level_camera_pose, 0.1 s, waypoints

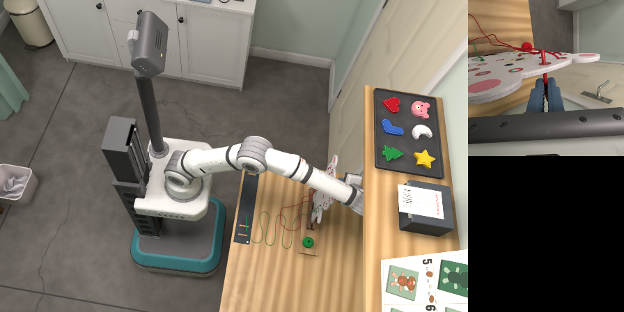R 482 1272 569, 1 76 65, 13 -65 75, 5. Base. Camera 1615, 6 89 46, 100 -7 0
R621818392501576565513435575005 B500500500

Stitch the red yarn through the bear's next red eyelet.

R624818392513576563512435575006
